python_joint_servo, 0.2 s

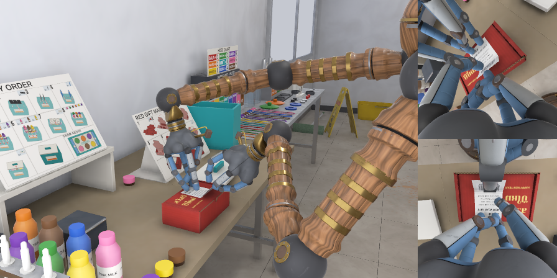R joints 9 80 -94 59 99 -94 7, 724 24 869, -33 1 -94, 69 68 -23, 0, tips 0 25 160, 32 5 190, -2 31 188, -28 4 189. L joints 45 34 -93 127 -2 -96 145, 641 31 869, 71 -2 -71, -4 -100 0, 0, tips 0 -35 114, 26 0 176, 1 8 139, -1 -1 173. Torso joints 301. Base. Camera 160 1099 1377, 41 -87 -29, -90 -43 0
right.servo_j([0.159, 1.405, -1.636, 1.030, 1.724, -1.632, 0.126])
right.gripper.move(0.000)
right.move_thumb(0.000, 0.025, 0.160)
right.move_index(0.032, 0.005, 0.190)
right.move_middle(-0.002, 0.031, 0.188)
right.move_ring(-0.028, 0.004, 0.189)
left.servo_j([0.779, 0.591, -1.627, 2.209, -0.041, -1.670, 2.537])
left.gripper.move(0.000)
left.move_thumb(0.000, -0.035, 0.114)
left.move_index(0.026, 0.000, 0.176)
left.move_middle(0.001, 0.008, 0.139)
left.move_ring(-0.001, -0.001, 0.173)
torso.move(0.301)
base.move(0.000, 0.000, 0.000)

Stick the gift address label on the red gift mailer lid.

right.servo_j([0.156, 1.394, -1.638, 1.014, 1.728, -1.633, 0.115])
right.move_middle(-0.001, 0.033, 0.188)
right.move_ring(-0.050, 0.005, 0.192)
left.servo_j([0.786, 0.586, -1.642, 2.228, -0.050, -1.686, 2.539])
left.move_thumb(0.000, -0.034, 0.121)
left.move_index(0.024, 0.000, 0.177)
left.move_middle(0.000, 0.015, 0.128)
left.move_ring(-0.005, 0.000, 0.176)
